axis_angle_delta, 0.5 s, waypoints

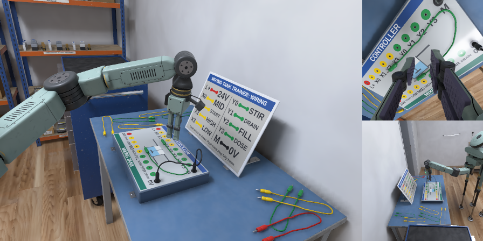R 812 -48 173, 0 11 -99, -92 -39 -4, 25. Base. Camera 284 -537 560, 68 60 -43, 68 -73 6

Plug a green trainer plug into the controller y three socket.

position: 3.7 7.0 -2.6; rotation: 0.14 0.14 -0.98 35.7
base: 0.0 0.0 0.0
